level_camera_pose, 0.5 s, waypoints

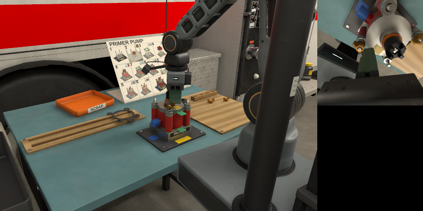R 57 322 805, -1 100 0, 10 0 99, 0. Base. Camera 466, 0 39 92, 100 -1 0
R514581451499600500510500599000 B500500500

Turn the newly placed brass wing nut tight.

R509580443500600500510500599000
